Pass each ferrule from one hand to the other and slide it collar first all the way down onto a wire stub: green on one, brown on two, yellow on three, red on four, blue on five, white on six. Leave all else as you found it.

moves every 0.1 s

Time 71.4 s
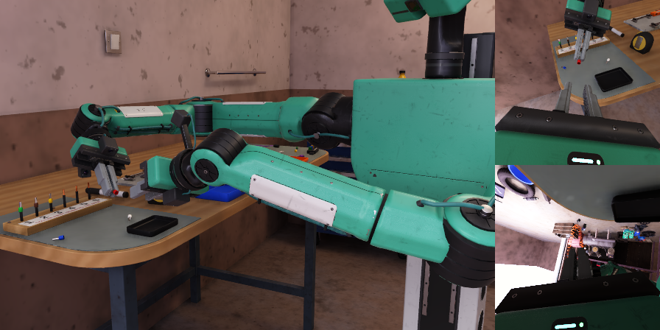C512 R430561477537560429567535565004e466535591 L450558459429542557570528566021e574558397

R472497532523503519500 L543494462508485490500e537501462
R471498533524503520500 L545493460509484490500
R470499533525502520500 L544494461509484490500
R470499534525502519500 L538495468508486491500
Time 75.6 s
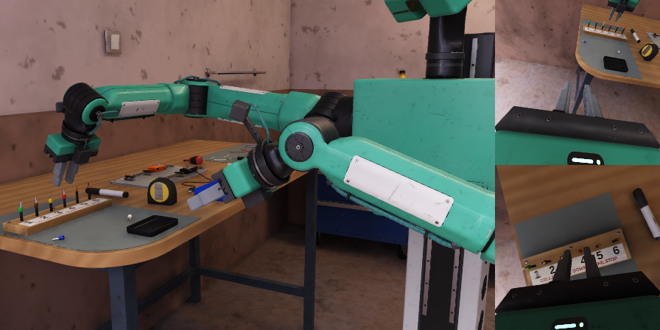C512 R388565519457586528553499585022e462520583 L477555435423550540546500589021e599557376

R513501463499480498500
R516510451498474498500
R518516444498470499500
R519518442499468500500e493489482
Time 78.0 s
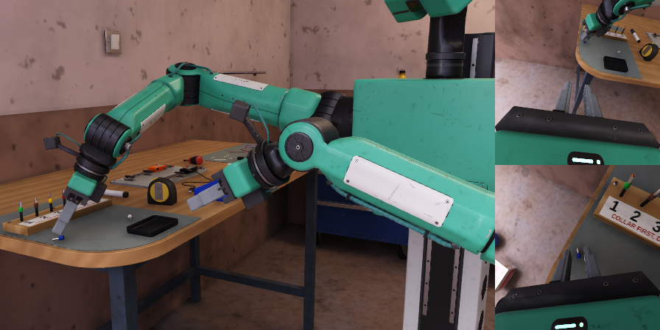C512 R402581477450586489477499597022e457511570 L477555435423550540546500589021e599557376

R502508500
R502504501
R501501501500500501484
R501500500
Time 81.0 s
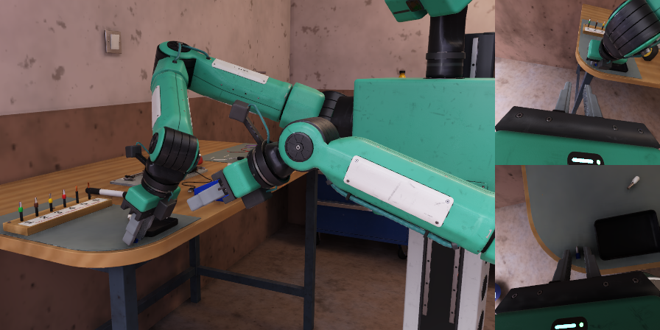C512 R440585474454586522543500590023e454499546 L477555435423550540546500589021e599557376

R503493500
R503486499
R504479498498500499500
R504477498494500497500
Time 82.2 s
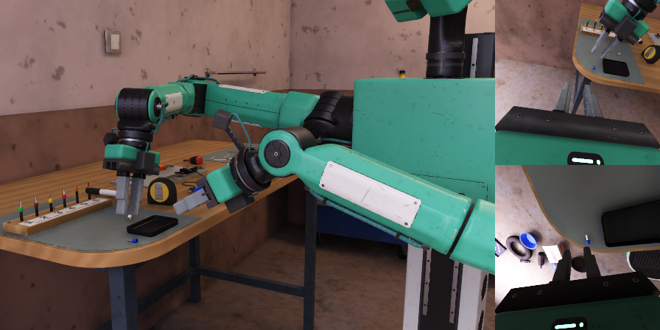C512 R439571473495594466551532580023e461522583 L469560444423550540545499589021e590559382

R496489500476500480500 L464521541
R496488501477499479500 L463522543
R496487501478499479500 L463522543
R497487501479498479500 L465520540
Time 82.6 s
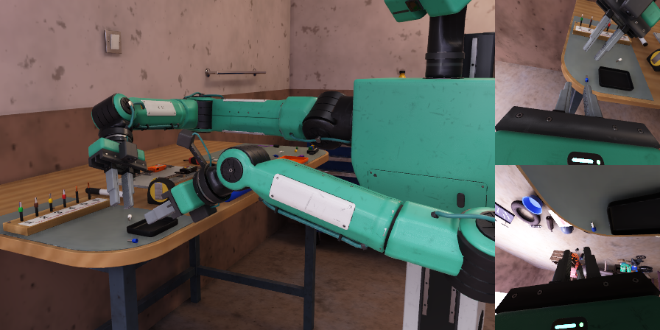C512 R437567473522575438562539569023e466533591 L452570462423550540545499589021e575562398

R497487502480498479500 L469517536
R498489502483498481500 L476514528
R499490502487498485500 L484509519
R500492501491498490500 L492504510
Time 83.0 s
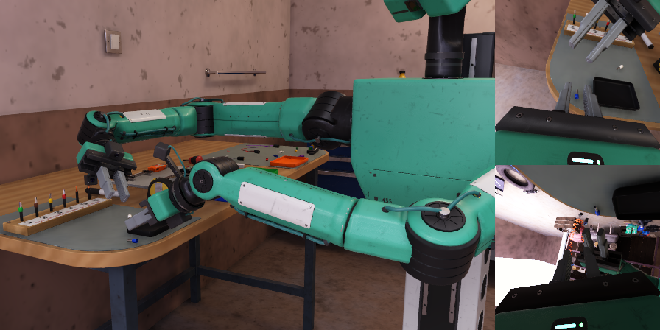C512 R435562473542548423570536561023e467536592 L441576474423550540545499589021e566563411

R500495500495499494500 L498501504
R501497500
hold
hold
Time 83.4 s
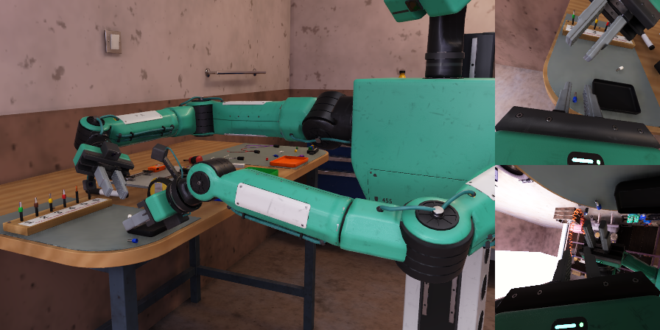C512 R435561473545543422572535560023e466535592 L440577475423550539545499589021e565563413

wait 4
R503499500
hold
R502499500
hold
hold
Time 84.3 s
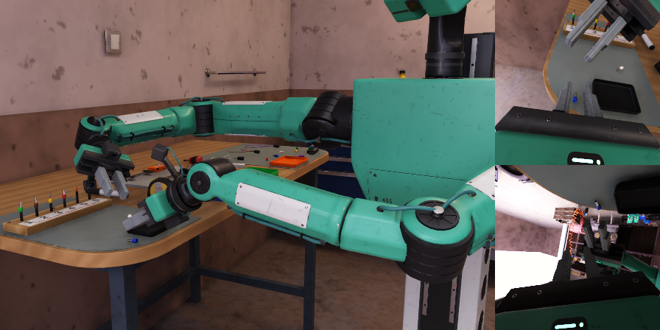C512 R435561473545543422572535560023e466535592 L440577475423550539545500589021e565563413

L501502501
L502507501
L502511501
L502512500
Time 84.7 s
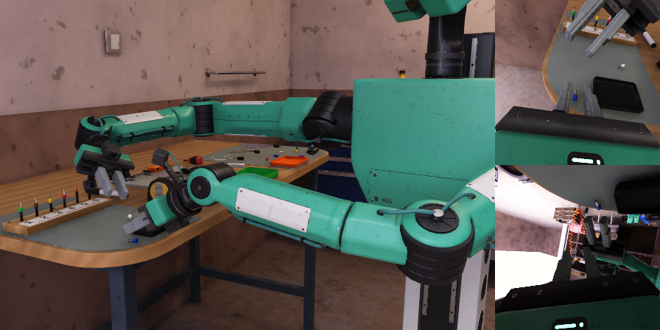C512 R435561473545543422572535560023e466535592 L440580475423550539545500589021e566564413

L502511500500499500500
L501509500
L501505501
L502502501500500500485
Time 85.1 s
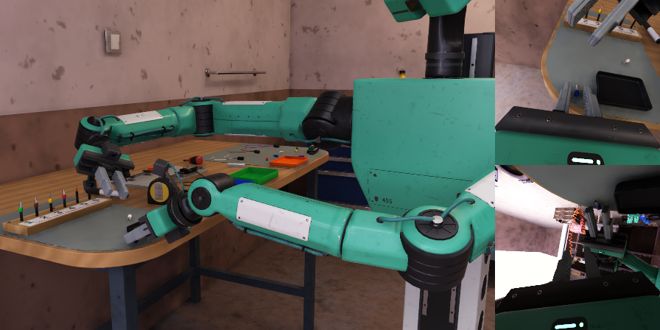C512 R435561473545543422572535560023e466535592 L440584475422550539544499590021e566566414

L502500500
hold
hold
hold
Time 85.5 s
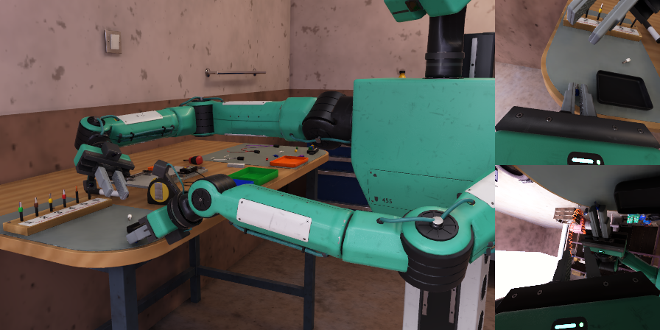C512 R435561473545543422572535560023e466535592 L440585475422550539544499590008e566567414

L502495500
L503489499499501501500
L507478493498504503500
L510468486496507505500
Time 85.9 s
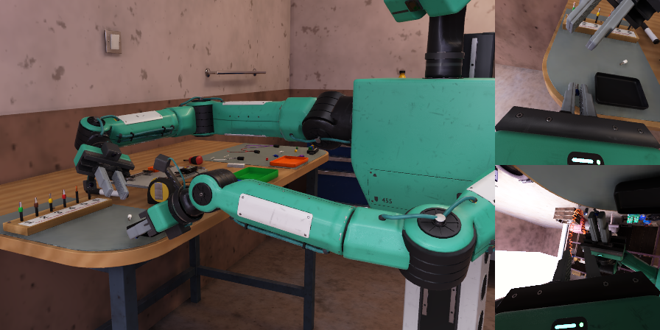C512 R435562473545543422572535560023e466535592 L441580474423549540547501588008e567565411

L512462481494512507500
L510462482492516510500
L504465487490519512500
L497472496489520512500
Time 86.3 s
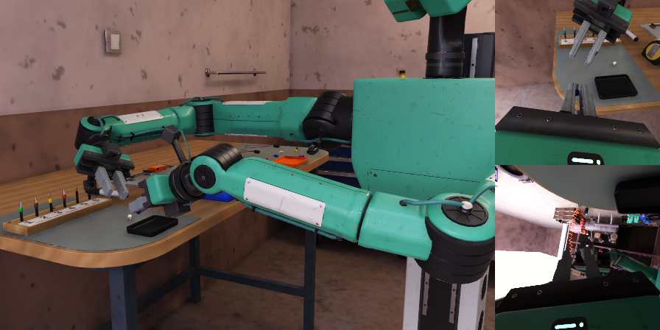C512 R435561473545543422572535560023e466535592 L444565467426544551563519575008e569558404

L491481505491517510500
L489488509494512508500
L492493508497507505500
L498497504498503502500
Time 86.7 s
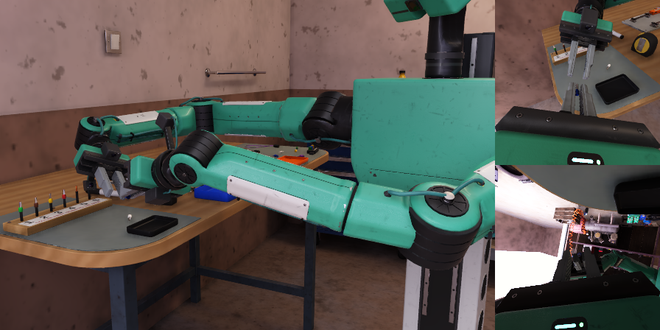C512 R435562473545543422572535560023e466535592 L440559469432541560573533560008e565556410

L501498500499501501500
hold
L501499501
hold
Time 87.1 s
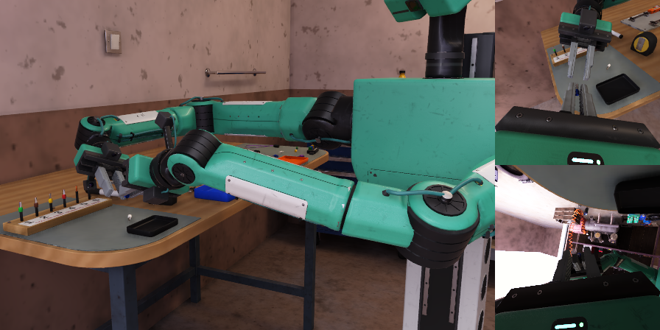C512 R435561473545543422572535560023e466535592 L440559469432541561573534559008e564556410

hold
hold
R504498498
R506499495
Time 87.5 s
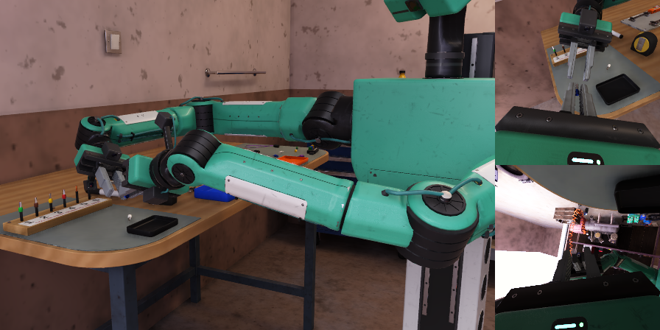C512 R435561473545543422572535560023e466535592 L439559469432541561573534559008e564556410

R507499492
R508499491500499501500
R508499492
R507499494501500501500
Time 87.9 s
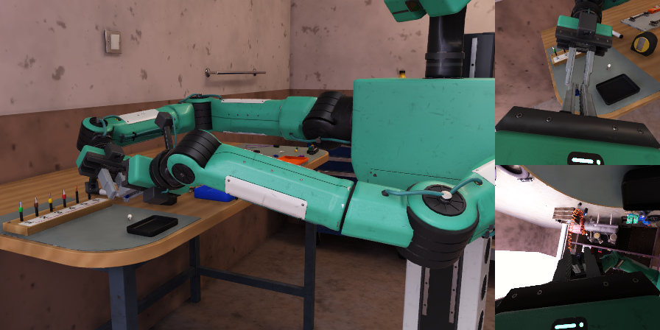C512 R438562469546543422571535561023e465533590 L439559469432541561573534559008e564556410

R505498497
R503498498500500500478
hold
hold
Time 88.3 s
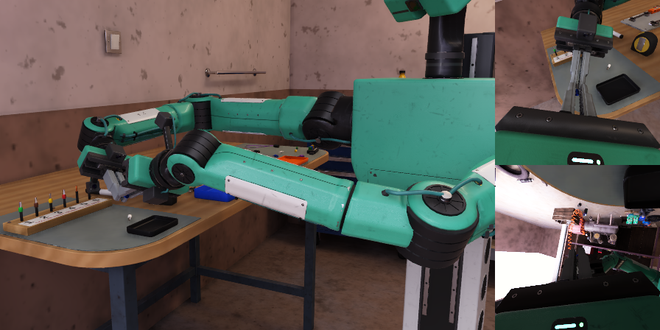C512 R439562468546544422571535561005e465532589 L439559469432541561573534559008e564556410

hold
R501498501 L502499500500500500513
hold
L502499500
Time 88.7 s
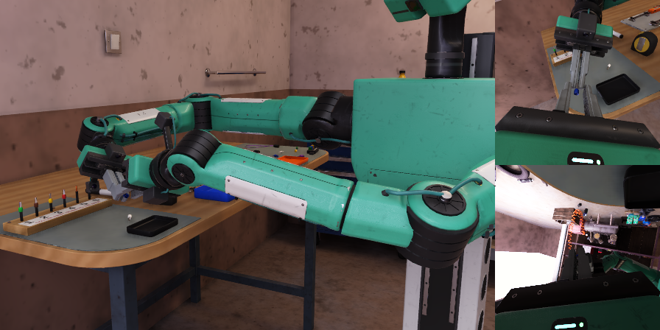C512 R438562468545544422571535561004e465532590 L439559469432541561573534559021e564556410

hold
L502498500
R501499502 L504498498
R499498505501500501500 L507498495
R494498511504501503500 L511499491501499500500
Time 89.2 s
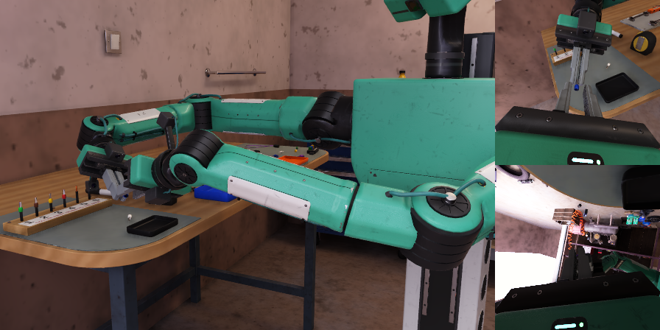C512 R438562470545545423571535561004e465532590 L441559468432541561573534559021e565556409

R489497518507501506500 L514500488502497498500
R484497525512502510500 L514504490504493496500
R480497530517502513500 L512508493506489493500
R476497534521503515500 L512514497508484490500
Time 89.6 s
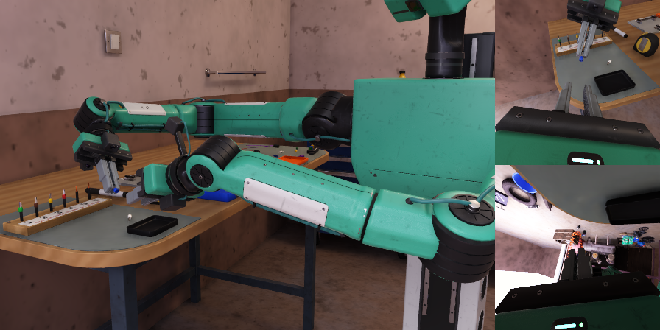C512 R429561480534565432567534566004e467536592 L446562464428543555567523570021e570558402

R473497537524503517500 L511517500510481488500
R472498539525503519500 L510517501510481488500e504503496
R472499540525503519500 L509515501509484490500
R473501540525503518500 L507511500507489493500
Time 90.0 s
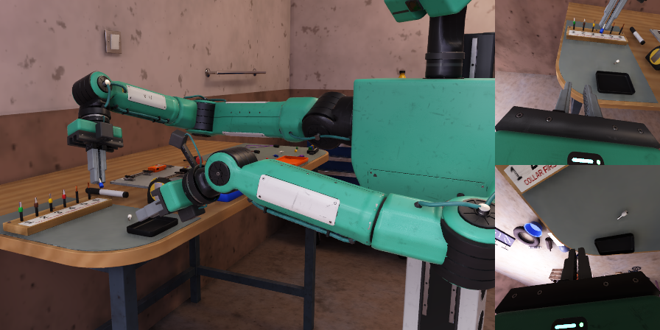C512 R416561497509590458563527573004e467535592 L450570464423548542549503587021e573559399

R472500540526503518500 L505506500504493495500
R472501540526503518500
R472501541526502518500
R473502542527502518500 L501499501500500500500
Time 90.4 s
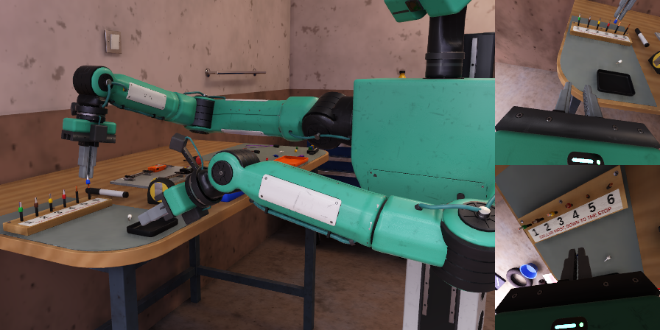C512 R403561514483598494560515578004e466533591 L450571464423550540546500589021e573559399

R473502541526503518500
R476502536524503516500
R480502531521502513500
R485501523516501509500
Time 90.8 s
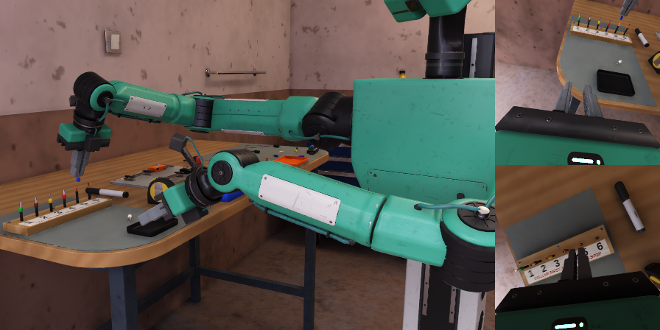C512 R393562528463589525562503578004e466532591 L450571464423550540546500589021e573559399

R491500515510501506500
R497500508505500504500
R500500503
hold
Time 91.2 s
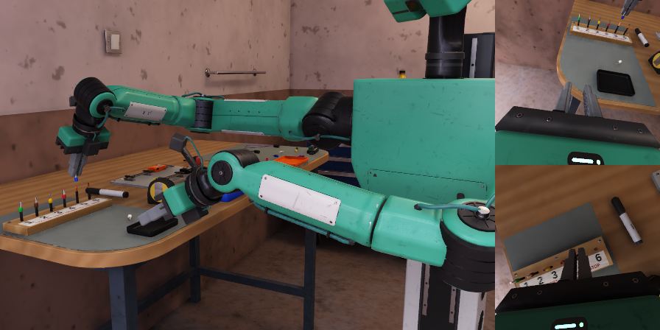C512 R391563531459586531562501578004e466533591 L450571464423550540546500589021e573559399

hold
hold
R501500500499500498500
R501501500498500497500
R501503501498500496500
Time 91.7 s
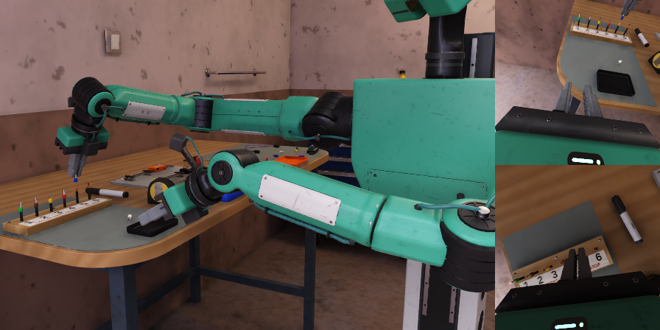C512 R391563531461587530562501578004e465532590 L450571464423550540546500589021e573559399

R501505501498500496500
R502507500
R502508500
R502509501
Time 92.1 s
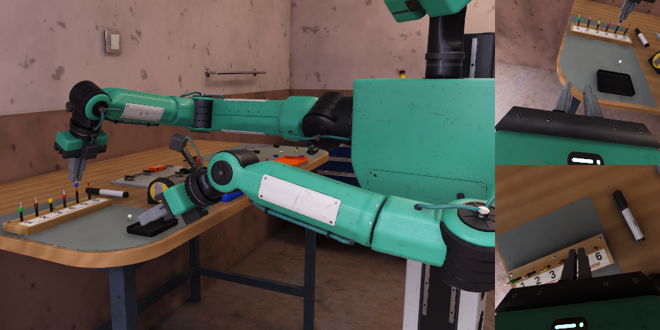C512 R391567531464589528562500578004e465533590 L450571464423550540546500589021e573559399

R501509501
R501508501
R502506500
R502504500
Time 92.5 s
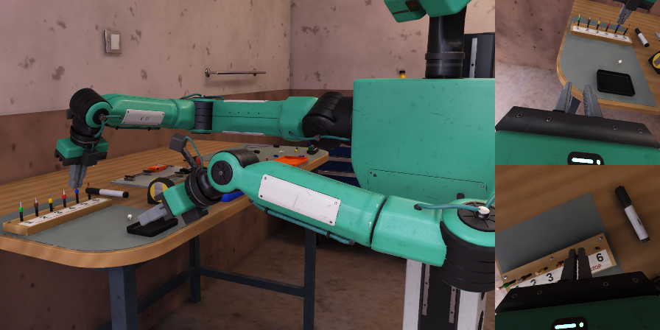C512 R391571531464589528562500579004e466534591 L450571464423550540546500589021e573559399

R502502500
hold
hold
R501498500
hold
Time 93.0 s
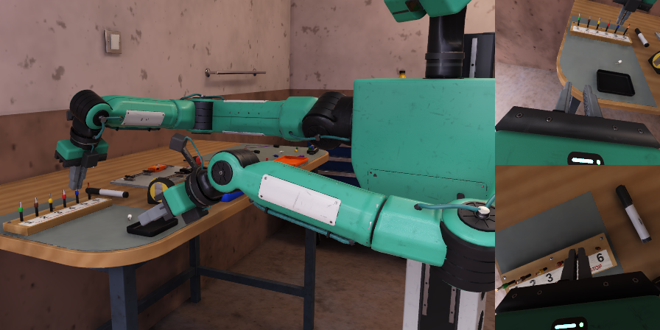C512 R391571531465589528562500579004e466534591 L450571464423550540546500589021e573560399

hold
hold
R502499500500500501518
hold
hold
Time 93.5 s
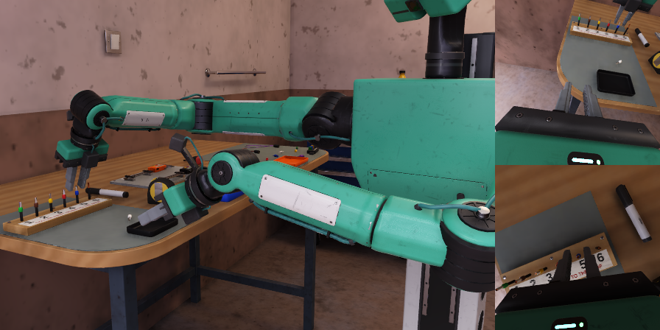C512 R391572531464589528562500579022e466534591 L450571464423550540546500589021e573560399

R501498501
R502497501
R502494500
R504489498499501500500
R508482496499502499500
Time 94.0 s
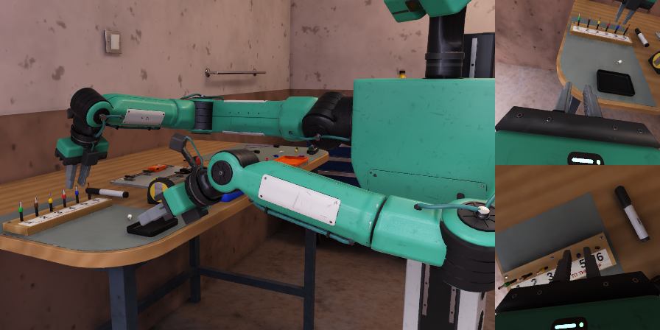C512 R391569531464589528562500578022e466534591 L450571464423550540546500589021e573559399

R515482493500505499500
R524490489500511500500
R533500485500517500500
R544511481499524499500
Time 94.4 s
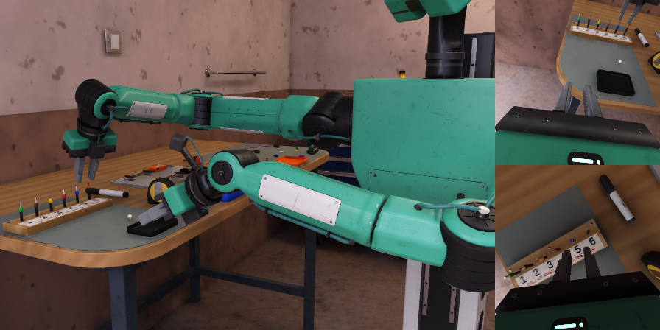C512 R400566527469589533574501568022e464530589 L450571464423550540546500589021e573559399

R550517479500528500500
R552519478501528500500
R549517480502526500500e491479481
R539514484502521501500e492486483
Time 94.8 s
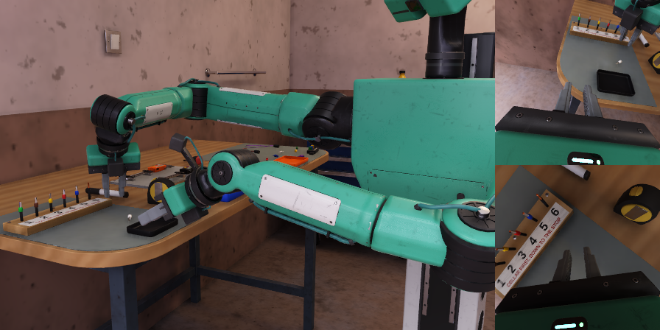C512 R421574518484589543594501534022e461521583 L450571464423550540546500589021e573560399

R528510488501515501500e494489486
R516505493500509500500
R508501497
hold
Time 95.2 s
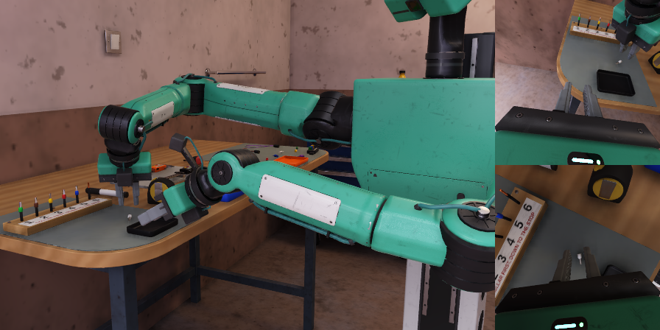C512 R429577515490588545598502519022e460518579 L450571464423550540546500589021e573559399

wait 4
R501499501
hold
hold
R501502501
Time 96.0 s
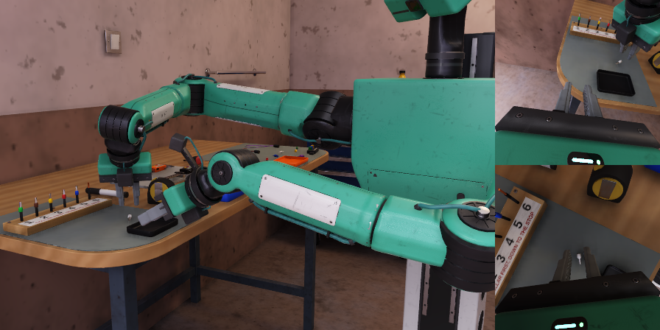C512 R429577515490589545598501520022e460519579 L450571464423550540546500589021e573559399

R501506501
R501511501
R501512500
R501511500
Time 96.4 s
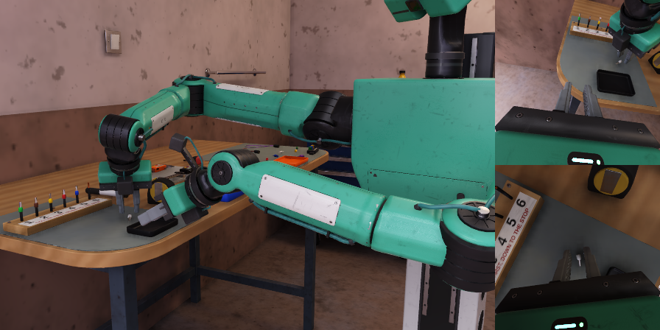C512 R428582515490589545598501520022e460519579 L450571464423550540546500589021e573559399

R501508500500501501500
R501505500
R501502500500500500484
hold
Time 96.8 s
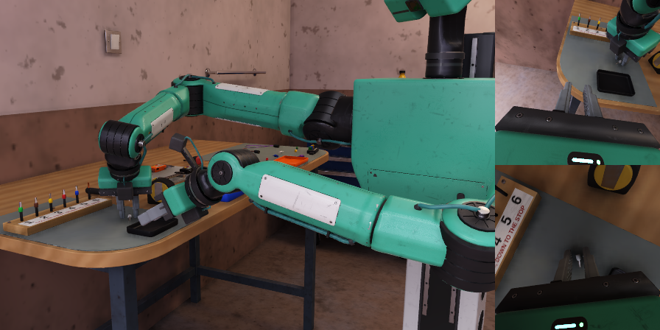C512 R428585515490588545598501519009e459519578 L450571464423550540546500589021e573559399

hold
hold
R502498501
R502495501
R502491499500501501500
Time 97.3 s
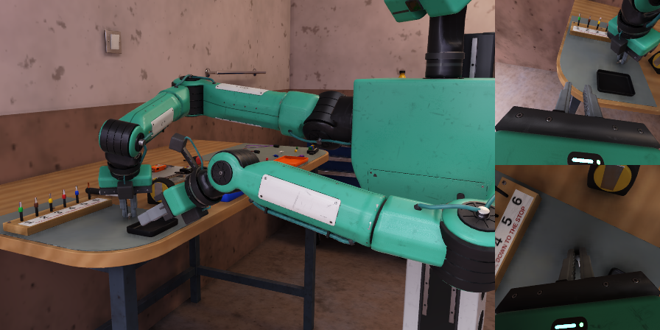C512 R429584515490589545598501519009e459519579 L450571464423550540546500589021e573559399

R503485496498506502500
R504481492495512502500
R506482486492520503500
R508485481491528504500
